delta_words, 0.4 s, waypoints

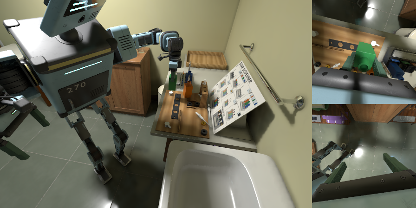R -374 361 275, 16 99 2, 8 1 -100, 110. L 103 475 826, 0 100 0, 21 0 98, 47. Base. Camera 657, -1 64 77, 100 1 0

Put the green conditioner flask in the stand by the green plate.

R right 0 L right 82 up 49 away 126 tipaway 0 close 5 B500500500
